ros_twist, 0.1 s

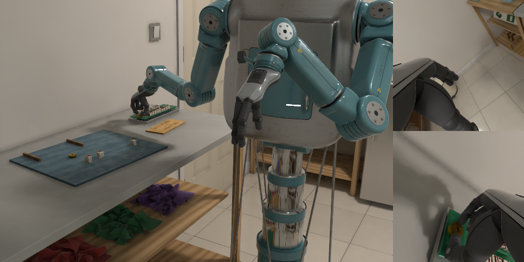R -164 -712 878, 1 1 -100, -29 -96 -1, 10, tips 16 29 106, 18 64 107, 7 43 70. L 470 56 1106, 0 0 -100, -100 0 0, 96, tips 15 12 123, 21 -106 124, 4 -106 125. Base. Camera 1332 414 1406, -83 -47 -31, -49 87 0

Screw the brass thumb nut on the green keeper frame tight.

right_twist: {linear: {x: 0.000, y: 0.000, z: 0.000}, angular: {x: 0.01, y: 0.02, z: -2.20}}
right_gripper: {position: 0.000}
right_thumb: {thumb_x: 0.000, thumb_y: 0.012, thumb_z: -0.006}
right_index: {index_x: 0.000, index_y: 0.000, index_z: 0.000}
right_middle: {middle_x: 0.000, middle_y: 0.000, middle_z: 0.000}
left_twist: {linear: {x: 0.000, y: 0.000, z: 0.000}, angular: {x: 0.00, y: 0.00, z: 0.00}}
left_gripper: {position: 0.096}
left_thumb: {thumb_x: 0.000, thumb_y: 0.000, thumb_z: 0.000}
left_index: {index_x: 0.000, index_y: 0.000, index_z: 0.000}
left_middle: {middle_x: 0.000, middle_y: 0.000, middle_z: 0.000}
cmd_vel: {linear: {x: 0.000, y: 0.000}, angular: {z: 0.00}}
